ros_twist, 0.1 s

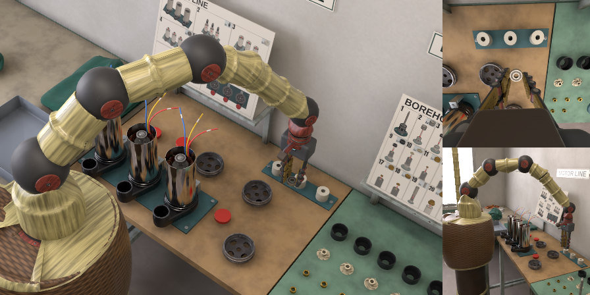R 659 -321 138, 1 -1 -100, 1 -100 1, 30. Base. Camera -482 -851 1594, 56 39 -73, 60 -80 4

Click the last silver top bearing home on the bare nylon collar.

twist: {linear: {x: -0.028, y: 0.181, z: 0.148}, angular: {x: 0.00, y: 0.00, z: 0.00}}
gripper: {position: 0.020}
cmd_vel: {linear: {x: 0.000, y: 0.000}, angular: {z: 0.00}}
